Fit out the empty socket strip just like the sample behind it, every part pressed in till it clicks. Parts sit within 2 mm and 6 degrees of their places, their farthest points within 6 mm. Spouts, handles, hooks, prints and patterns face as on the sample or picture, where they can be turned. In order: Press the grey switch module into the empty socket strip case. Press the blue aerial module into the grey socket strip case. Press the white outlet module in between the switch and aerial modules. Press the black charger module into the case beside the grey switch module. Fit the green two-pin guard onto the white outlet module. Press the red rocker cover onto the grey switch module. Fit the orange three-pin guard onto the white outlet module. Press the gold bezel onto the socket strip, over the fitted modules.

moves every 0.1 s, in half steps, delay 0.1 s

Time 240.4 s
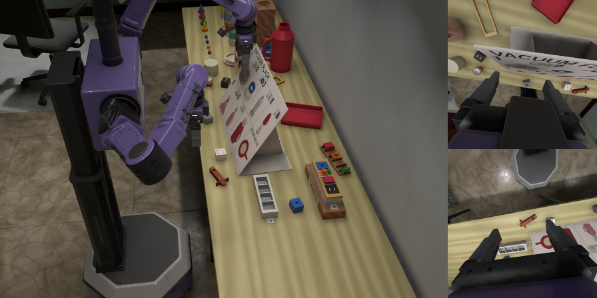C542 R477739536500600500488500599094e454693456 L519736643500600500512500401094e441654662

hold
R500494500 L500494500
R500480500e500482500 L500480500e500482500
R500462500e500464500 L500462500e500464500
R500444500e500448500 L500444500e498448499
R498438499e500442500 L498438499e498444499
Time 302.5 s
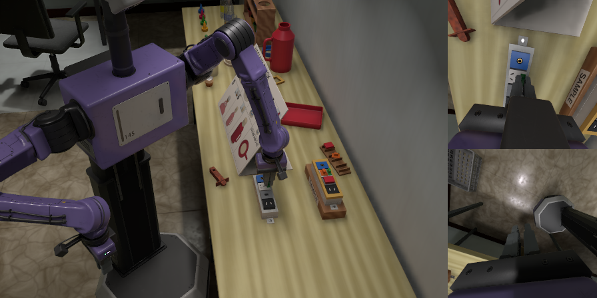C542 R421763426500600499432500574013e338699437 L538781522499599510599500512007e507650530

hold
L499506502
L502514501
L502524501
L500530500
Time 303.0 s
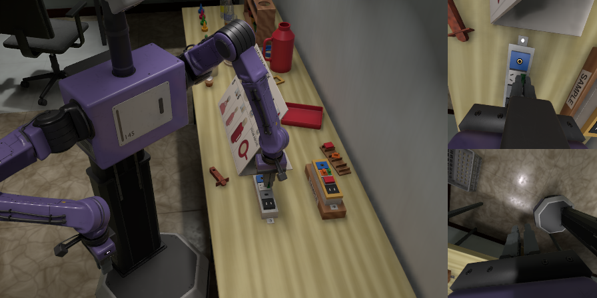C542 R421763426500600499432500574013e338699437 L538783522498599510599500511007e508651530

L500534500
L500540500
L499536502
hold
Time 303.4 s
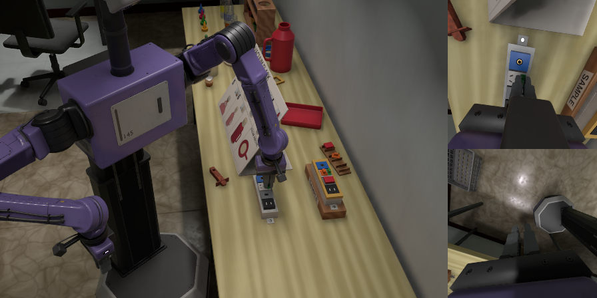C542 R420763427500600499432501574013e338699437 L538783522500600510599499512007e509652529

hold
hold
L499526502
L499516502
L499510502503500502500
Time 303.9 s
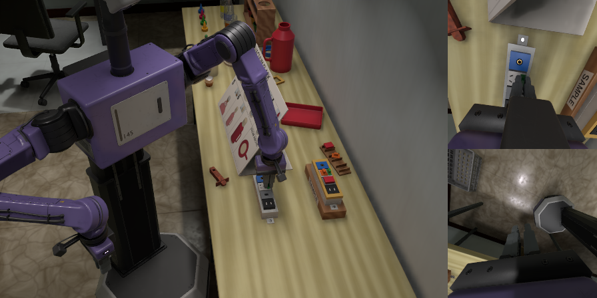C542 R420763427500600499432501574013e338699436 L538784522500600509599499512007e509652529

L499506502503500502510
L499504502502500501507
hold
hold
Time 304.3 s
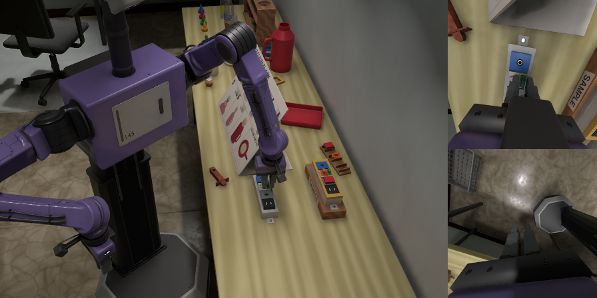C542 R421763426500600499432500574013e338699437 L538784522499600510599500512014e509652529

L502496501
L502478501500502500500
L504458500500508500500
L513444501500520500500
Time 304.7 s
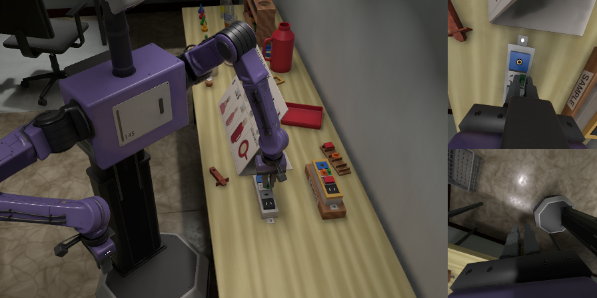C542 R421763426500600499432500574013e338699437 L538781523499600510599500510014e507650530

L525444501500534500500
L538450502500544500500
L549458504500548500535
L558466505500550500500
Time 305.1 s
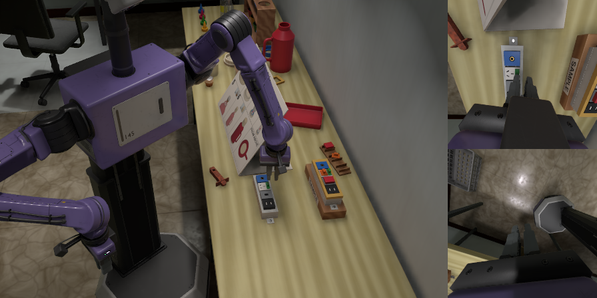C542 R421763426500600499432500574013e338699437 L542773523501600510600500492015e505646534

L561470507498550499500
L562474510497552501500e536492545
L563476512497552501500e539494547
L563478515499550502500e541498548
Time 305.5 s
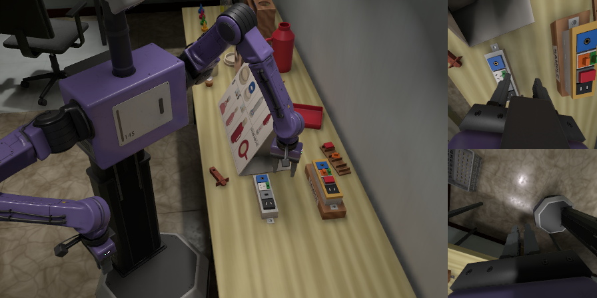C542 R421763426500600499432500574013e338699437 L553768524504600508592500461049e511643542

L563480515500550500500e538500546
L563480515500550500500
L561482518500550500500
L561482523499550502500
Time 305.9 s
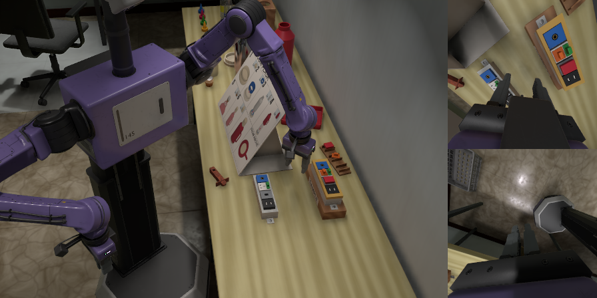C542 R421763426500600499432500574013e338699437 L563765527505600506577500436049e517643550

L560484525499552502500
L560484529499552502500
L559484531500550500500
L556484534500550500500
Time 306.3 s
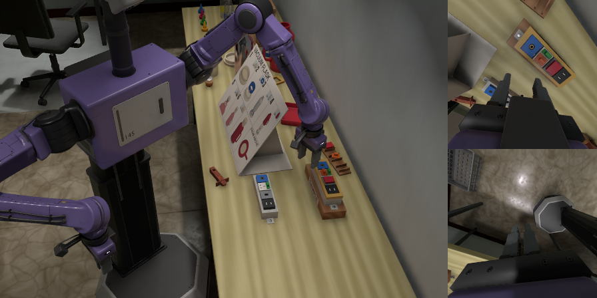C542 R421763426500600499432500574013e338699437 L573762531505600504556501417049e523645559

L554486535498550499500
L551486540499550502500
L550488542499550502500
L547488545499550502500
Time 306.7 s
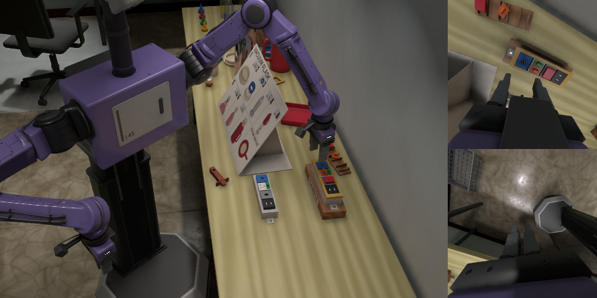C542 R421763426500600499432500574013e338699437 L582760537506600502530500405049e527647569

L546490547500552500500e524522568
L543492549502552501500e521524569
L541492553502550501500
L537496555502550501500
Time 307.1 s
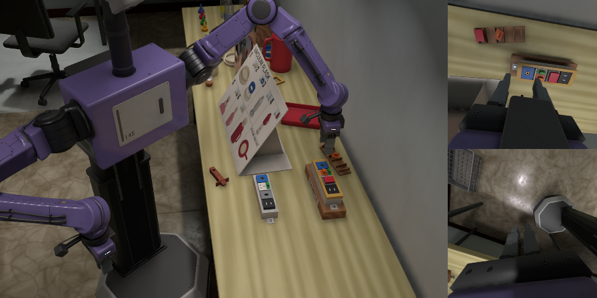C542 R421763426500600499432500574013e338699437 L588758544505600500504500400049e530649578

L536498557502550501500
L532502559502550501500
L529504560501550503500
L526506560501550503500
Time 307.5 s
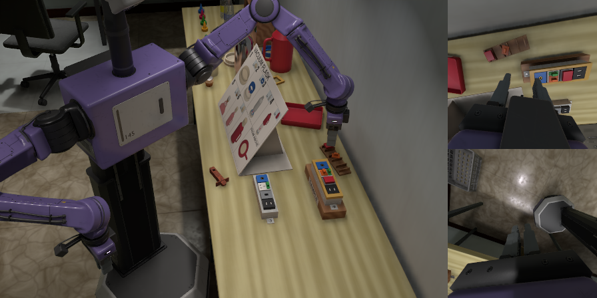C542 R421763426500600499432500574013e338699437 L594758554504600499473500404049e533655590

L524510561502550501500
L521514562502550501500
L518520560502552501500
L516524559502552501500e505526531
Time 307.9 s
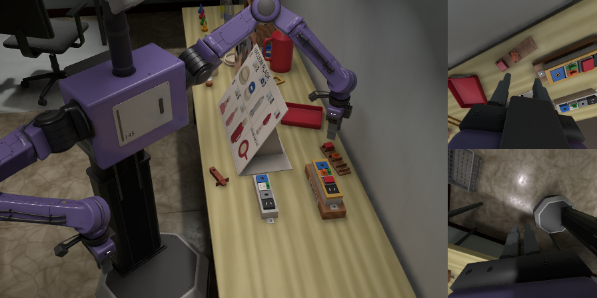C542 R421763426500600499432500574013e338699437 L598760565503600499446501416049e534660599

L514530558502552501500e505518515
L512536554502550501500e506512501
L509542550502550501500e509518505
L508548545502550501500e511526509
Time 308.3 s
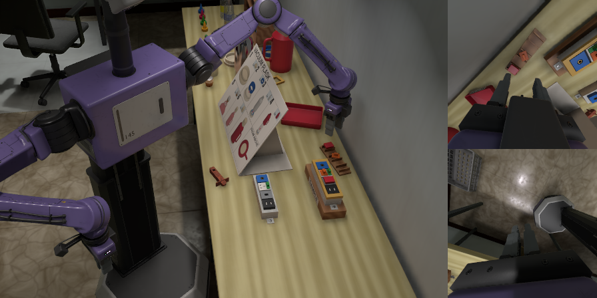C542 R421763426500600499432500574013e338699437 L600766573502600499425500434049e535664601

L507552539502550501500e512530507
L504558533503550499500e514534508
L503558525503548499500
L501560514501540498500
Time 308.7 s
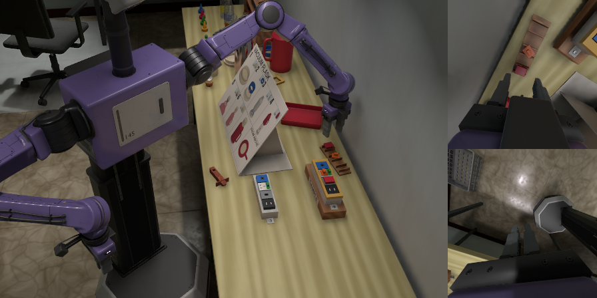C542 R421763426500600499432500574013e338699437 L601775579501600499409501458049e537669603

L501558510500530500500
L500542504500518500500
L499526502
hold
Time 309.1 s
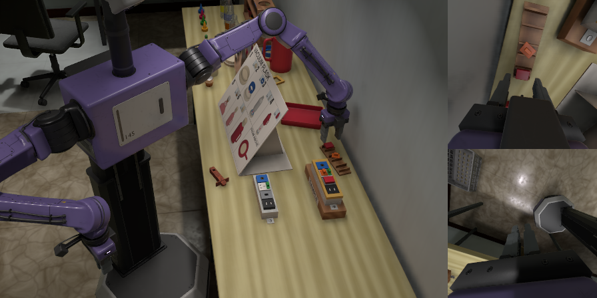C542 R421763426500600499432500574013e338699437 L601782580501600499404501471049e539675604

hold
hold
L500516500
L500532500502500501500
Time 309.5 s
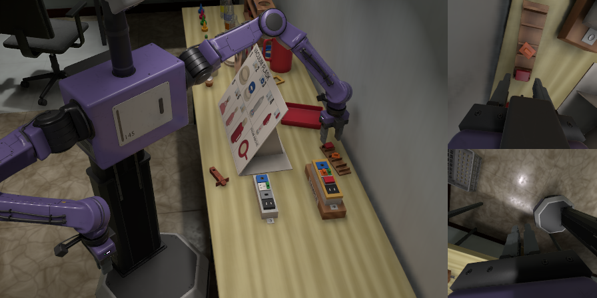C542 R421763426500600499432500574013e338699437 L601783580501600499404501471049e539675604

L498540499
L499536497
L500524500
hold
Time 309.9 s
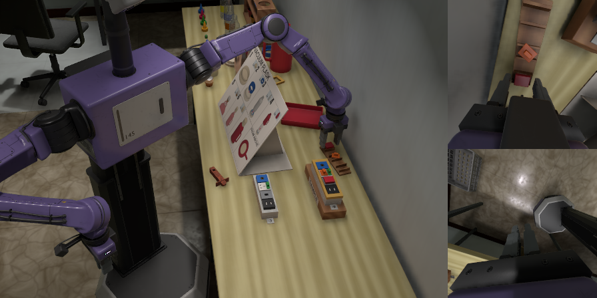C542 R421763426499600499432500574013e338699437 L601789580500600500404500471049e541679602

hold
hold
hold
L500502500500498500460
L498500499500498500460
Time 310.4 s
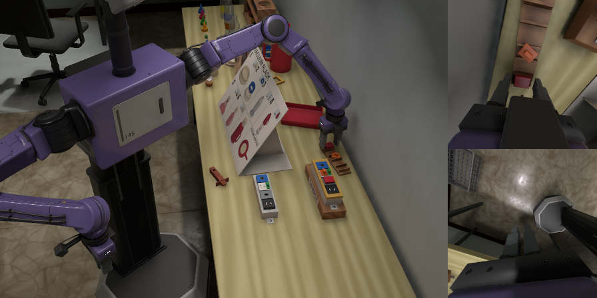C542 R421763426500600499432500574013e338699437 L601789580501600500404501471048e541679602

L498500499500500500466
hold
hold
hold
L500492500
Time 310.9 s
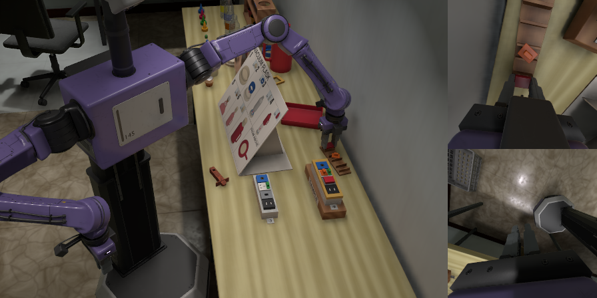C542 R421763426500600499432500574013e338699437 L601790580501600500404501471032e541679602

L500480500
L500458496
L499436490
L494416471499502502500e480448498
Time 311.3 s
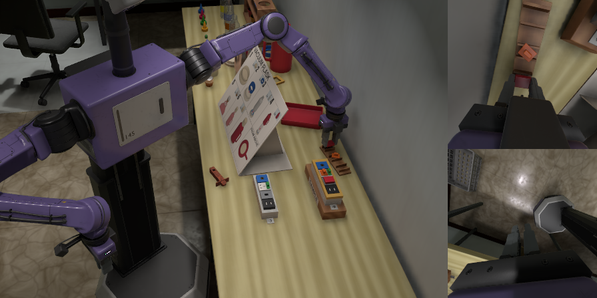C542 R421763426499600499432500574013e338699437 L601786580501600500404501471032e540677603

L488402446499504502500e478440489
L481400423502506501500e480436476
L474406405502506501500
L465416392500506500500
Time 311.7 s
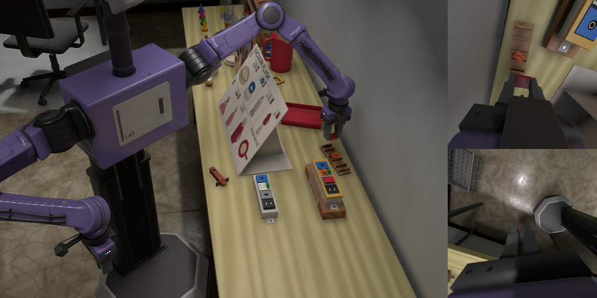C542 R421763426499600499432500574013e338699437 L598769569501600500404501473032e536665599

L457426385
L448434385499506502500
L441440385
L430446388499506502500e479454454
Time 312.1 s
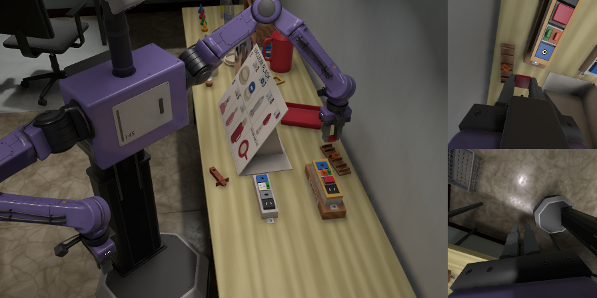C542 R421763426499600499432500574013e338699436 L591757550501600500403501476032e533656591

L421450391500506500500e474456458
L412454398500506500500
L404458404500506500500
L395466411499506502500
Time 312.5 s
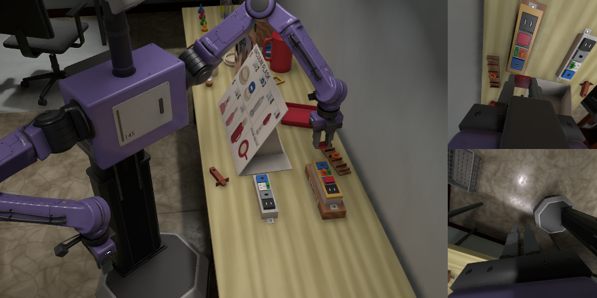C542 R421763426499600499432500574013e338699436 L580750535501600500402501479032e530650586

L386476417
L381492426499504502500
L377508437499506502500e466470460
L378530447e475478457
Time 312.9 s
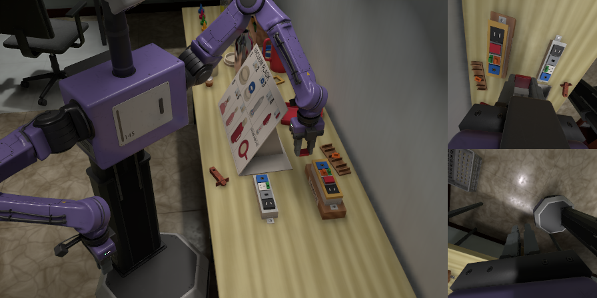C542 R421763426499600499432500574013e338699437 L559747520501600500402501482032e522642576

L382554456499506502500e484488446
L396580467499506502500e495502431
L416604477e506518417
L439618484499504502500e517534410
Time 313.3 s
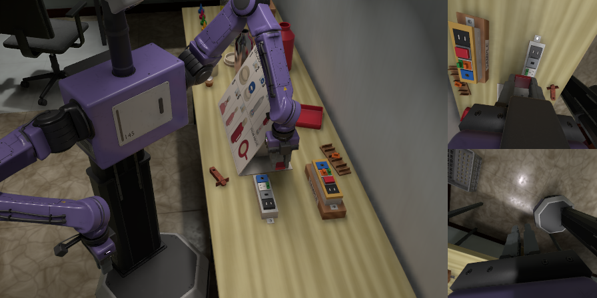C542 R421763426500600499432500574013e338699437 L541758514500600500401501485032e520641566

L461622491499504502500e524546410
L479608496e525548420
L491586499e521542438
L497556501498502499500e513530459
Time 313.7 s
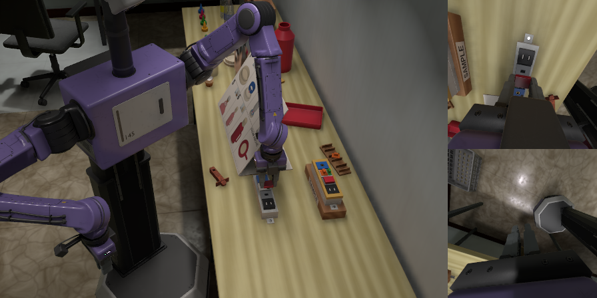C542 R421763426500600499432500574013e338699437 L536776513500600500401500487032e524648552

L499532502e506518478
Le503508490
hold
L500502500
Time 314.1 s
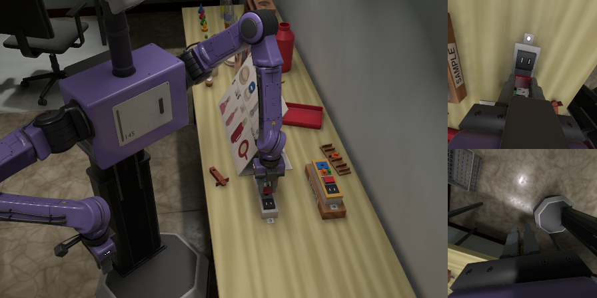C542 R421763426500600499432500574013e338699437 L536780513500600500401500488032e525650550

hold
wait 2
L500502500
L500506500
L500510500
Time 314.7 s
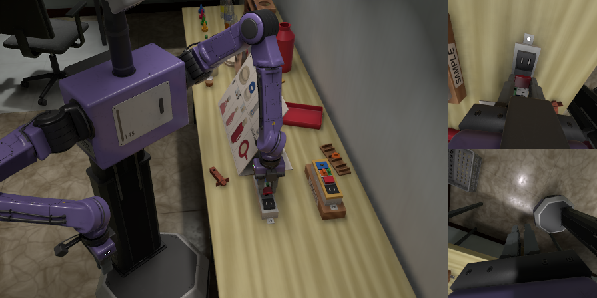C542 R421763426500600499432500574013e338699437 L536780513500600500401500488032e525651549

L501514498
L503516499
L500516500
L500512500
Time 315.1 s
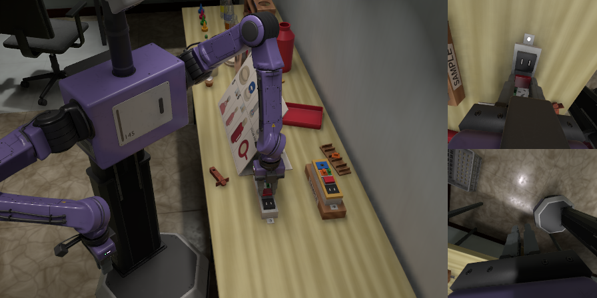C542 R421763426500600499432500574013e338699437 L536782512500600500401500488032e526652547

L500508500500500500510
L500502500500500500507
hold
hold
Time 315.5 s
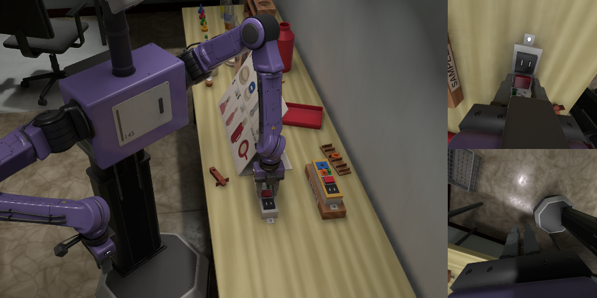C542 R421763426500600499432500574013e338699437 L536784512500600500401500488039e526653547

L500498500
L500488500
L500480500
L500478500
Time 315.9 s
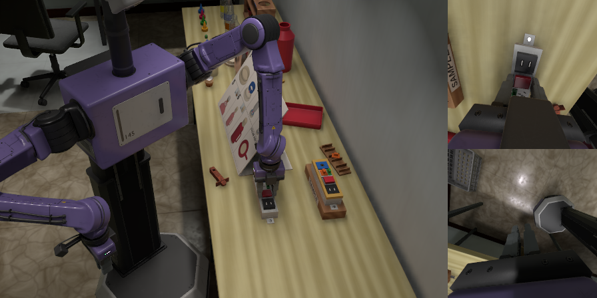C542 R421763426500600499432500574013e338699437 L536783512500600500401500488039e525652548

L500482500
L500488500
hold
hold
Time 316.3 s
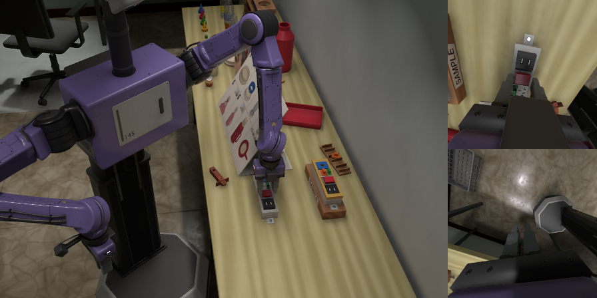C542 R421763426500600499432500574013e338699437 L536780512500600500401500488039e525650549

hold
L500500500500500500474
hold
hold
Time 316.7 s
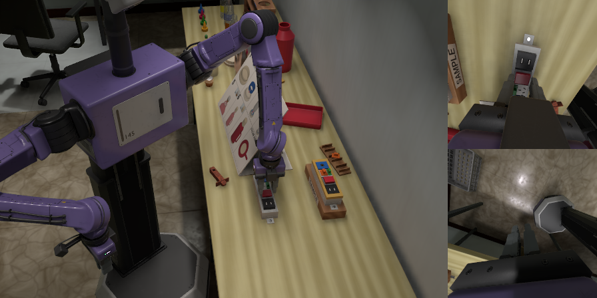C542 R421763426500600499432500574013e338699437 L536780512500600500401500488019e525650549

hold
L500502500
L500508500
L500516500
L500522500
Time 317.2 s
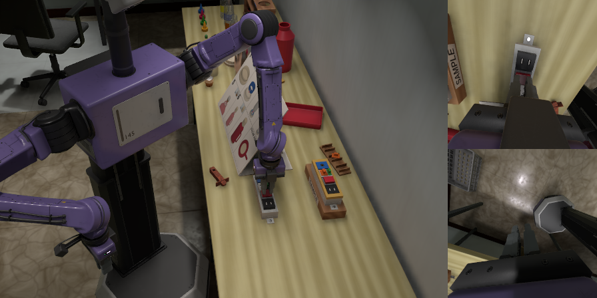C542 R421763426500600499432500574013e338699437 L536781512500600500401500488013e525651548

L500524500
L500528500
L500534500
L500536500
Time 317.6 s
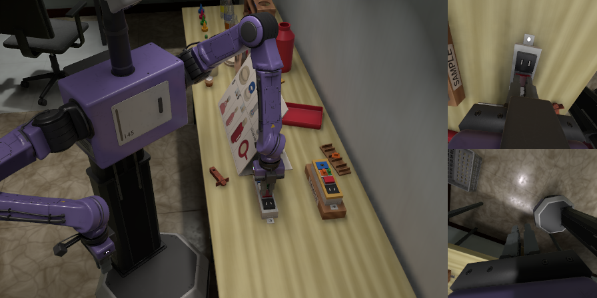C542 R420763427500600499432501574013e338699436 L536782512501600500401501488013e525652547

hold
hold
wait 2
L502518501
L502500501
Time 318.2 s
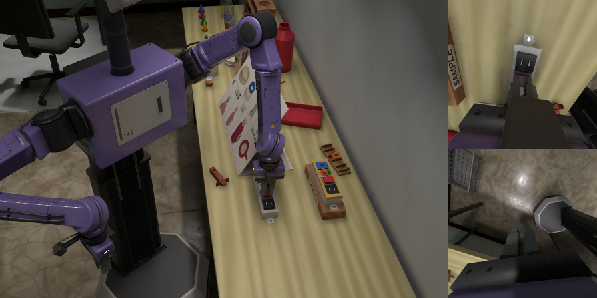C542 R420763427500600499432501574013e338699436 L536782512501600500401501488013e525652547

L502478501
L509456501499502502500
L533430504500506500500
L560416506502510501500
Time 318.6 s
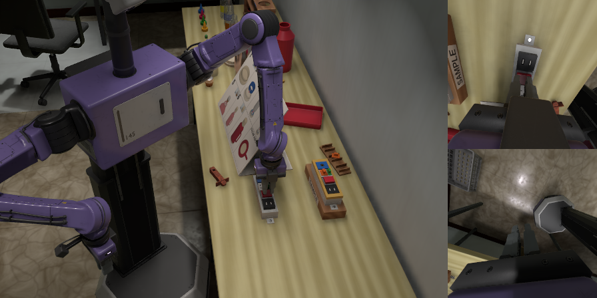C542 R421763426499600499432500574013e338699437 L537779512500600500401500488013e525650549

L593424512503512499500
L616438517504514500519e535512577
L630456525504514500500e538526568
L634464534504514500500e539534559
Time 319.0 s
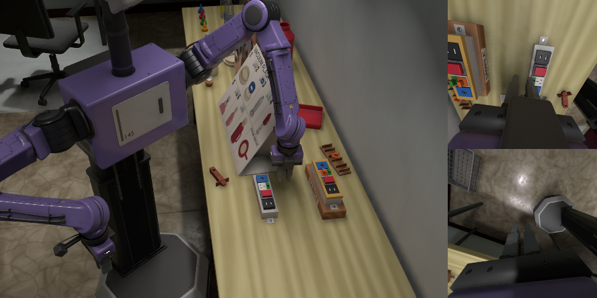C542 R421763426500600499433500574013e338699437 L555766515500600502400500496032e529649565

L630472548504514500500e536536552
L625478560505512499500e534536549
L622484572505514499500e529536548
L616488582504514498500
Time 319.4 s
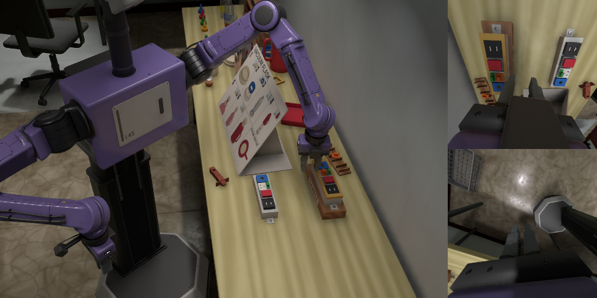C542 R421763426500600499432500574013e338699437 L575761523500600504400499504032e535655574

L610492592504514498500
L599498602504512498500
L590504610505512499500
L579514616505514499500e514540558
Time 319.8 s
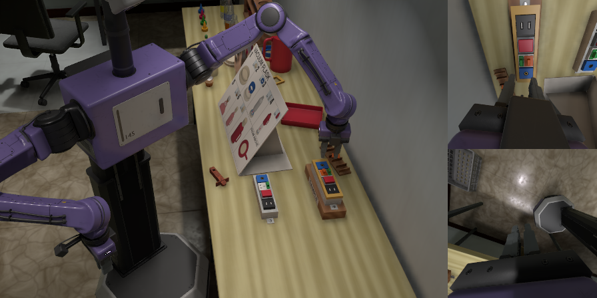C542 R421763426500600499432500574013e338699437 L591760537500600506401500510032e538660580

L569528621505514499500
L558544620504514498500
L546566610504514498500
L535582593504512498500
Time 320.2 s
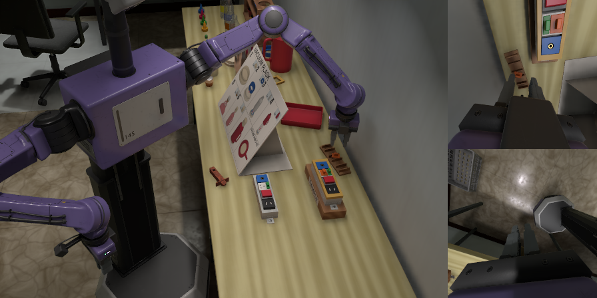C542 R421763426500600499432500574013e338699437 L603767558502600508402500519032e541668592

L522586565504510498500
L512578538503506499500
L505554515
hold
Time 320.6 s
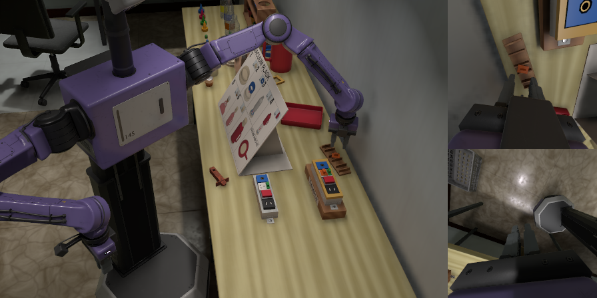C542 R421763426500600499432500574013e338699437 L605780567502600510403500524032e543676593

L500510500
hold
hold
hold
L498518499
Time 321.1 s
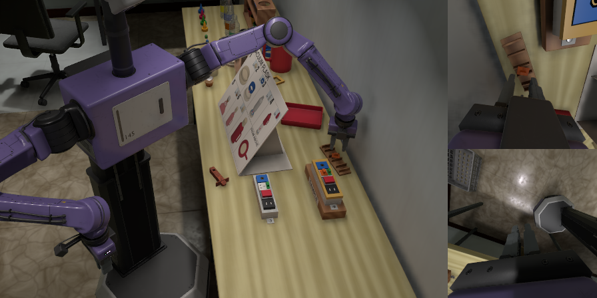C542 R421763426500600499432500574013e338699437 L605781567502599510403500524032e544677592

L497536501
L497544501
L499542502
L500528500
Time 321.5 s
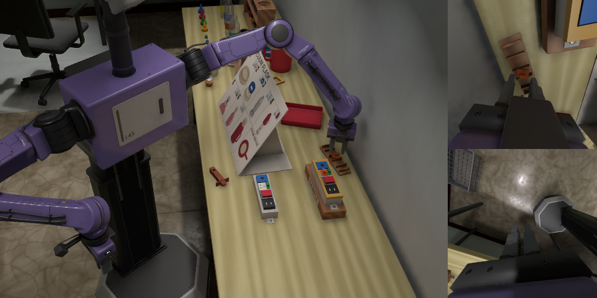C542 R421763426500600499432500574013e338699437 L605786567502599510403500524032e545680591

hold
hold
hold
hold
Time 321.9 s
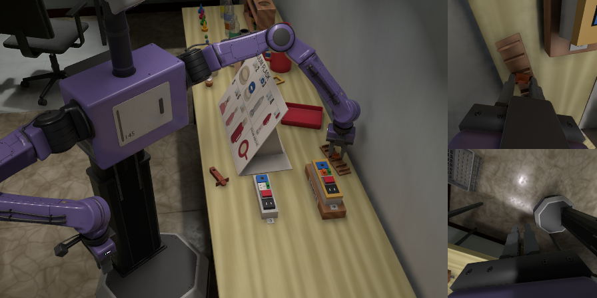C542 R421763426500600499432500574013e338699437 L605789567502599510403500524032e545681590

L500500500500500500468
hold
hold
hold
